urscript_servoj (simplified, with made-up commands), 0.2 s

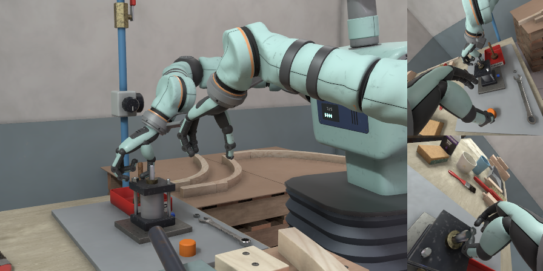R joints 92 42 -79 99 78 -86 106, 564 -42 112, -1 0 -100, 100 6 -1, 11, tips 14 22 90, 14 56 91, 5 36 60. L joints 67 69 -42 116 117 -76 37, 456 131 200, -19 -17 -97, -66 75 0, 60, tips 12 -3 104, 20 -76 105, 5 -75 105. Torso joints 221. Base. Camera 705 865 346, -30 -94 -15, -95 31 0
right: servoj([1.6012, 0.7394, -1.3854, 1.7247, 1.3649, -1.5082, 1.8416])
right: rq_move(220)
right: set_thumb([0.014, 0.022, 0.090])
right: set_index([0.014, 0.056, 0.091])
right: set_middle([0.005, 0.036, 0.060])
left: servoj([1.1661, 1.1996, -0.7281, 2.0282, 2.0443, -1.3204, 0.6489])
left: rq_move(65)
left: set_thumb([0.012, -0.003, 0.104])
left: set_index([0.020, -0.076, 0.105])
left: set_middle([0.005, -0.075, 0.105])
set_torso([0.221])
set_base([0.000, 0.000, 0.0000])

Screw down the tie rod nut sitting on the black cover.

right: servoj([1.5692, 0.7764, -1.3508, 1.7344, 1.3464, -1.3883, 1.6111])
right: rq_move(221)
right: set_thumb([0.014, 0.023, 0.090])
right: set_middle([0.005, 0.036, 0.062])
left: set_middle([0.005, -0.076, 0.105])
